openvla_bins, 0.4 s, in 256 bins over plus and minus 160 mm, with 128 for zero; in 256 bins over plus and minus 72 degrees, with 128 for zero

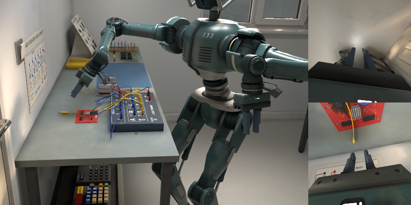R -368 -42 1500, -61 77 19, 17 36 -92, 26. L 312 87 1047, 4 98 21, -91 12 -39, 26. Base. Camera 628, 4 -93 -36

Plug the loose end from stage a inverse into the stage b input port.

100 170 151 127 146 147 61 128 128 128 128 128 128 61 128 128 128
